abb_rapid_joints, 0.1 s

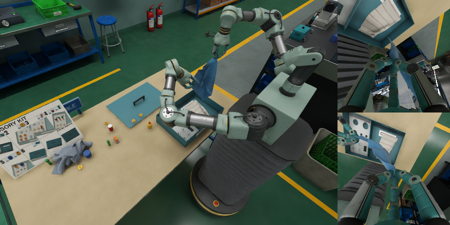R joints 126 27 -101 93 -97 116 -52, 466 -121 474, 0 0 -100, -22 -98 0, 0, tips 0 -8 149, 7 6 149, -3 5 146. L joints 76 33 -61 92 -102 100 12, 499 53 324, -18 -64 -75, 97 -24 -2, 1, tips 0 4 148, 8 -6 148, -9 -6 148. Torso joints 454. Base. Camera 18 794 1062, 42 -48 -77, -70 -71 5
T_ROB_R: MoveAbsJ [126.2,27.4,-100.8,93.5,-97.0,116.2,-51.8], vmax, fine, tool0;
T_ROB_R: g_MoveTo 0.0;
T_ROB_R: Set_thumb [0.0,-8.1,148.8];
T_ROB_R: Set_index [6.9,6.4,148.7];
T_ROB_R: Set_middle [-3.3,4.6,146.3];
T_ROB_L: MoveAbsJ [75.5,33.2,-61.3,91.5,-101.5,100.4,12.3], vmax, fine, tool0;
T_ROB_L: g_MoveTo 0.9;
T_ROB_L: Set_thumb [0.0,4.2,148.4];
T_ROB_L: Set_index [8.2,-6.1,148.2];
T_ROB_L: Set_middle [-9.2,-5.8,148.2];
Set_torso [454.0];
Set_base [0.0,0.0,0.0];

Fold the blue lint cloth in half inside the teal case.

T_ROB_R: MoveAbsJ [126.1,28.5,-101.5,94.1,-97.2,115.8,-57.4], vmax, fine, tool0;
T_ROB_R: g_MoveTo 4.9;
T_ROB_R: Set_thumb [0.0,8.3,139.9];
T_ROB_R: Set_index [-10.4,-5.8,136.6];
T_ROB_R: Set_middle [9.2,-5.6,137.3];
T_ROB_L: MoveAbsJ [83.4,34.4,-64.4,93.9,-105.2,105.8,17.7], vmax, fine, tool0;
T_ROB_L: g_MoveTo 4.5;
T_ROB_L: Set_thumb [0.0,-10.9,139.7];
T_ROB_L: Set_index [-8.8,5.2,137.3];
T_ROB_L: Set_middle [8.4,5.2,137.4];
